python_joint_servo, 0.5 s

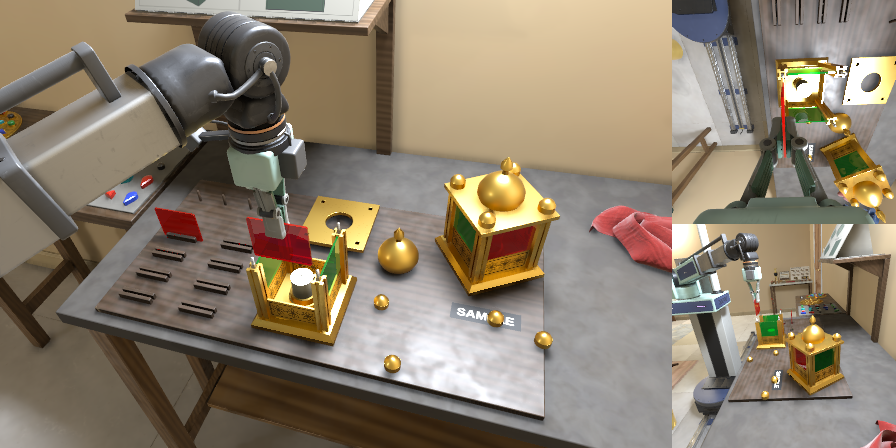R joints -58 100 96 98 0 -100 -122, 392 546 241, 0 0 -100, 0 100 0, 2. Torso joints 662. Camera 628 131 659, -26 70 -67, 95 30 -6
arm.servo_j([-1.012, 1.749, 0.096, 0.098, -0.002, -1.748, -2.132])
arm.gripper.move(0.002)
torso.move(0.662)

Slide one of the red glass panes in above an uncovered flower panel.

arm.servo_j([-1.012, 1.696, 0.094, 0.095, -0.002, -1.695, -2.132])
arm.gripper.move(0.000)
